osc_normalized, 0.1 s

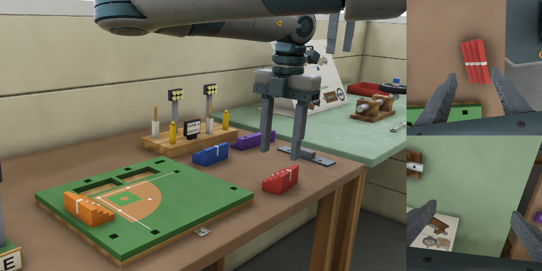R 472 -502 266, 0 0 -100, 0 100 0, 128. L 363 53 87, 0 0 -100, -100 -1 0, 60. Base. Camera -18 803 367, 59 -75 -29, -78 -63 4

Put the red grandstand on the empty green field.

[0.000, 0.000, 0.000, 0.000, 0.000, 0.000, -1.00, -0.004, -0.004, -0.020, 0.000, 0.000, 0.000, 0.06, 0.000, 0.000, 0.000]
